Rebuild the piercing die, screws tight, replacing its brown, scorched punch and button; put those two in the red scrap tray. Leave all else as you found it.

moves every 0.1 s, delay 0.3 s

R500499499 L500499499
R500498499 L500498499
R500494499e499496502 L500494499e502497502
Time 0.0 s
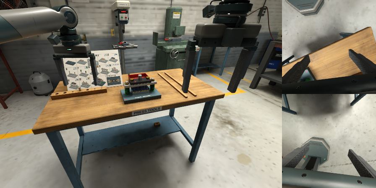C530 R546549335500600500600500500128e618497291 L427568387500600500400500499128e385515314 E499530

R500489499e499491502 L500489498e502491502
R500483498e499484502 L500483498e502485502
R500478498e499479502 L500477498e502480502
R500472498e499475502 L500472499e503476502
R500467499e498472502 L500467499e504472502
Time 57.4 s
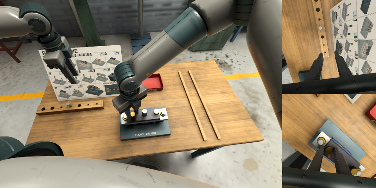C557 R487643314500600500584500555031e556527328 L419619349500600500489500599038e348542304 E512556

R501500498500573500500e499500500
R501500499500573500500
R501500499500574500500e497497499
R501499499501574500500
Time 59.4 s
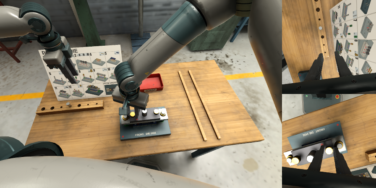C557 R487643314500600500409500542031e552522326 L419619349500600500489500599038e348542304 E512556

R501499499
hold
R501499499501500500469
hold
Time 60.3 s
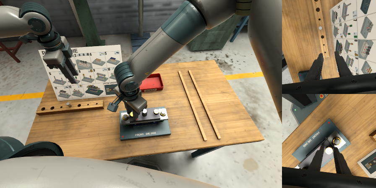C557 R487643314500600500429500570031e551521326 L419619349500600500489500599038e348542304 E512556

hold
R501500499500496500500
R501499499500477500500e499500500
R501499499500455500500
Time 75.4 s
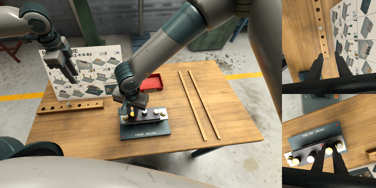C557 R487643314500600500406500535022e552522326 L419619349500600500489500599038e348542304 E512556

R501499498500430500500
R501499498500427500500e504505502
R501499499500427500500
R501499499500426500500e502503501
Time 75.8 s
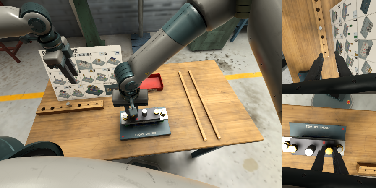C557 R487643314500600500401500487022e552523326 L419619349500600500489500599038e348542304 E512556

R501499499500426500500
R501499499500426500500
R501499499500427500500e502504501
R501499499500427500500
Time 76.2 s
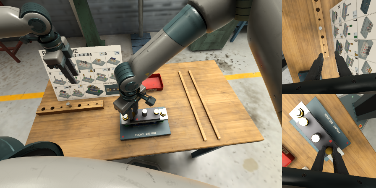C557 R487643314500600500442500418022e553524327 L419619349500600500489500599038e348542304 E512556

R501499499500427500500
R501499499500426500500e501503501
R501499499500426500500
R501499499500426500500
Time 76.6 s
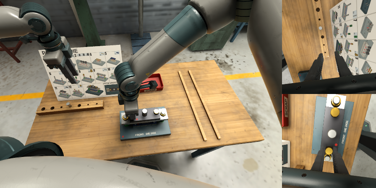C557 R487643314500600500521500402022e554525327 L419619349500600500489500599038e348542304 E512556

R501499499500427500500e502504501
R501499499500427500500
R501499499500427500500
R501499499500426500500e500502500
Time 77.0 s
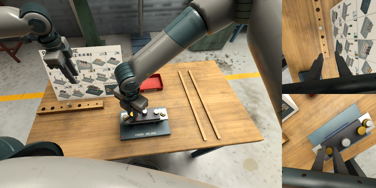C557 R487643314500600500587500450022e555526328 L419619349500600500489500599038e348542304 E512556

R501499499500426500500
R501499499500426500500
R501499499500426500500e501503501
R501499499500426500500
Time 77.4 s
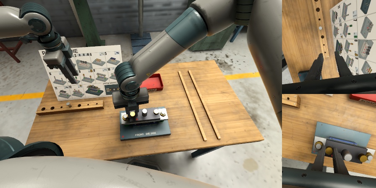C557 R487643314500600500596500530022e556527328 L419619349500600500489500599038e348542304 E512556

R501499499500430500500
R501499499500450500500
R501499499500472500500
hold
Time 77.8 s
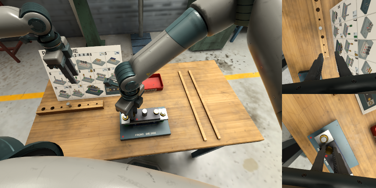C557 R487643314500600500542500591022e556528328 L419619349500600500489500599038e348542304 E512556

hold
hold
hold
R501499499500500500510
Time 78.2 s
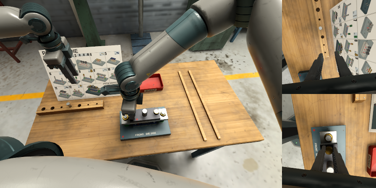C557 R487643314500600500510500600022e556529328 L419619349500600500489500599038e348542304 E512556

R501499499500500500509
hold
R500499498
R500499498500512500500e496497499
R500499498501534500500
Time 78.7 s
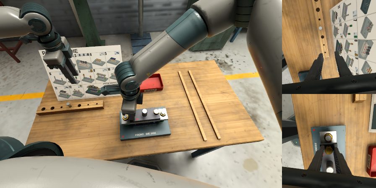C557 R487643314500600500509500600031e557529328 L419619349500600500489500599038e348542304 E512556

R501499498501554500500
R501499498500566500500
R501499499500571500500e499500500
R501500499500572500500
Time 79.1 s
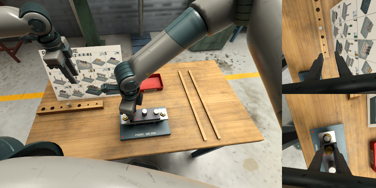C557 R487643314500600500521500598031e556527328 L419619349500600500489500599038e348542304 E512556

R501500499500572500500e496497499
R501500499500572500500
R501499499500572500500
R501499498500572500500
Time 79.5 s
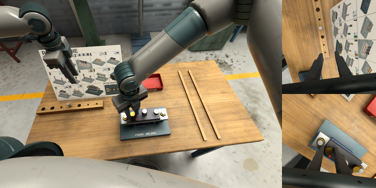C557 R487643313500600500588500547031e555527328 L419619349500600500489500599038e348542304 E512556

R501499498500572500500e499499500
R501499498500572500500
R501499499500572500500
R501500499501572500500e499499500
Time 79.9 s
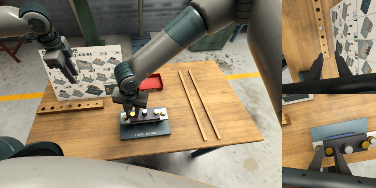C557 R487642314500600500595500469031e555526327 L419619349500600500489500599038e348542304 E512556

R501500499501572500500
R501500498501572500500e496496499
R501499498500572500500
R501499498500572500500
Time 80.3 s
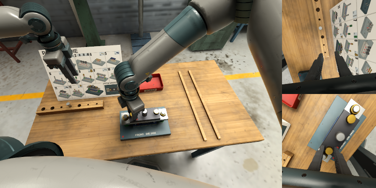C557 R487643314500600500542500409031e555526327 L419619349500600500489500599038e348542304 E512556

R501499499500572500500e497497499
R501499499501572500500
R500499499501572500500
R500499498501572500500
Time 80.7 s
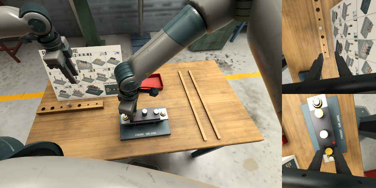C557 R487643313500600500463500407031e554525327 L419619349500600500489500599038e348542304 E512556

R501499498500573500500e497498499
R501499499500573500500
R501500499500572500500
R501500499501572500500
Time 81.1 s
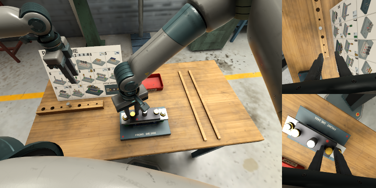C557 R487643313500600500407500463031e553524327 L419619349500600500489500599038e348542304 E512556

R501500499501560500500e497497499
R501499499500538500500
R501499499500518500500
hold
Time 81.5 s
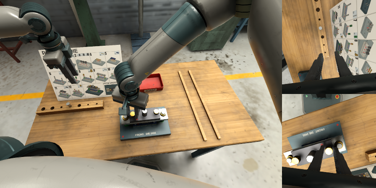C557 R487643313500600500409500542031e552523326 L419619349500600500489500599038e348542304 E512556

hold
hold
R501499498500500500469
hold
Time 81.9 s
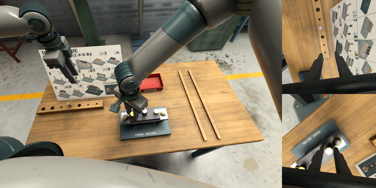C557 R487643314500600500422500562031e552521326 L419619349500600500489500599038e348542304 E512556

hold
hold
R500499498500496500500
R500499498500477500500
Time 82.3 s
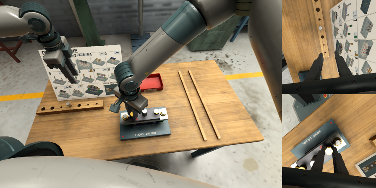C557 R487643314500600500422500562023e551521326 L419619349500600500489500599038e348542304 E512556

R500499498500455500500e502505502
R500499498500438501500
R501499498500431501500e502504501
R501499498500428500500
R501499498500428500500
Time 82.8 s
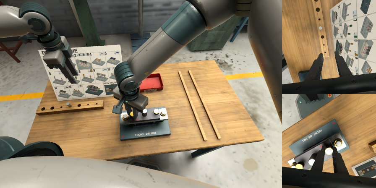C557 R487643313500600500411500546023e552522326 L419619349500600500489500599038e348542304 E512556

R501499498500428500500
R501499498499428500500e504506502
R501499498499428500500
R501499498500428500500e502504501
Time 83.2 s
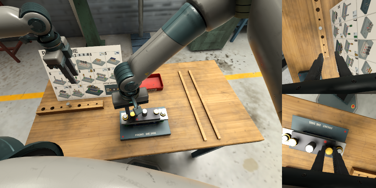C557 R487643314500600500405501469023e552523326 L419619349500600500489500599038e348542304 E512556

R501499498500428500500
R501499498500428500500e502504501
R501499499499428500500
R501499499499428500500e502503501
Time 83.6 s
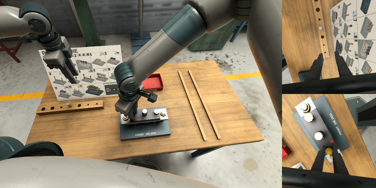C557 R487643313500600500457500410023e554525327 L419619349500600500489500599038e348542304 E512556

R501499499500428500500
R501499499500428500500
R501499499500427500500
R501499499500427500500e501503501
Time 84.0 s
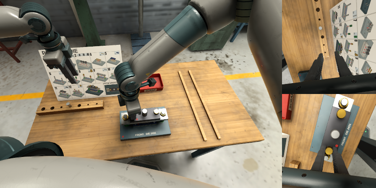C557 R487643313500600500536500407023e554525327 L419619349500600500489500599038e348542304 E512556

R501499499500428500500
R501499499500428500500
R501498499500428500500e500502500
R501498499500428500500
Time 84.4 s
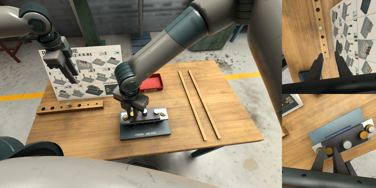C557 R487643313500600500588500453023e555527328 L419619349500600500489500599038e348542304 E512556

R501497499500428500500
R501497499501428500500e500501500
R501497499501428500500
R501497499501431500500
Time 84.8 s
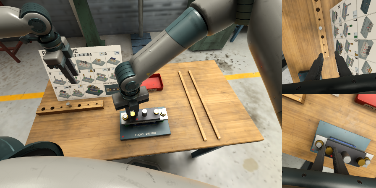C557 R487643313500600500591500541023e556527328 L419619349500600500489500599038e348542304 E512556

R500498498500450500500
R500499498500472500500
hold
R501499499
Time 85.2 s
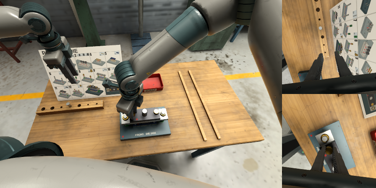C557 R487642314500600500533500594023e556527328 L419619349500600500489500599038e348542304 E512556

hold
hold
R501500499
R501501499500500500510
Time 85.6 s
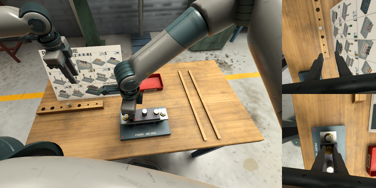C557 R487642313500600500509500600023e556528328 L419619349500600500489500599038e348542304 E512556

R501502498
hold
hold
R501498499500501500500
R501489499500508500500
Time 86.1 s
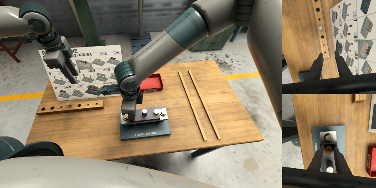C557 R487642314500600500509500600033e556528328 L419619349500600500489500599038e348542304 E512556

R501479499500516500500e503484496
R503471499500523500500e506477494
R508470499500525500540
R520479501500526500540
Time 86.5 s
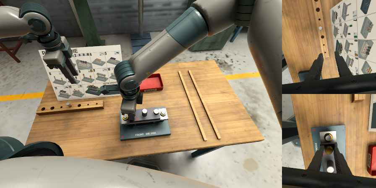C557 R487641313500600500513500599033e556528328 L419619349500600500489500599038e348542304 E512556

R532490502500526500538
R538500503500526500500
R535503503500528500500
R524502501500539500500e517497497
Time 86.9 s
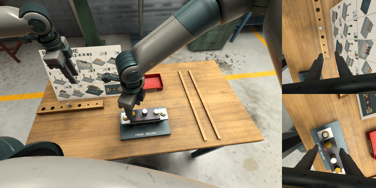C557 R490633314500600500540500592076e560520326 L419619349500600500489500599038e348542304 E512556

R512501499500552500500e507496498
R504500498500563500500e498494498
R501499499500567499500e496495499
R501499499500569500500
